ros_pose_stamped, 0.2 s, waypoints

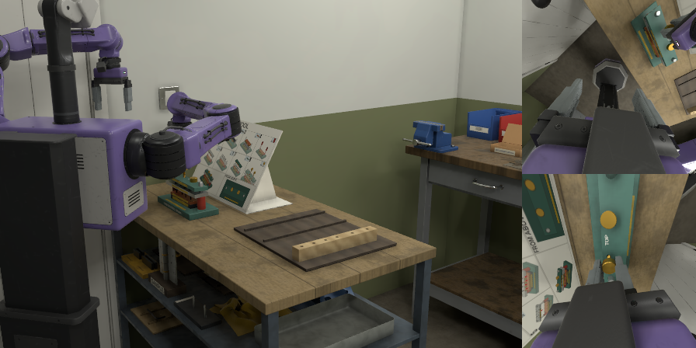R 598 -85 140, -1 0 -100, -84 54 1, 25. L 460 90 361, 0 0 -100, 0 -100 0, 94. Base. Camera -1212 -800 621, 94 23 -26, 23 -97 -1
right_pose: {position: {x: 0.5979, y: -0.0854, z: 0.1399}, orientation: {x: 0.478, y: -0.879, z: -0.002, w: 0.002}}
right_gripper: {position: 0.0246}
left_pose: {position: {x: 0.4605, y: 0.0897, z: 0.3612}, orientation: {x: 1.000, y: 0.000, z: 0.000, w: 0.000}}
left_gripper: {position: 0.0940}
base: {forward: 0.0000, left: 0.0000, turn_left: 0.000}

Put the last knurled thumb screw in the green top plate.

right_pose: {position: {x: 0.5981, y: -0.0854, z: 0.1227}, orientation: {x: 0.478, y: -0.878, z: -0.004, w: 0.003}}
right_gripper: {position: 0.0000}
left_pose: {position: {x: 0.4607, y: 0.0897, z: 0.3611}, orientation: {x: 1.000, y: 0.000, z: 0.000, w: 0.000}}
base: {forward: 0.0001, left: 0.0000, turn_left: 0.000}
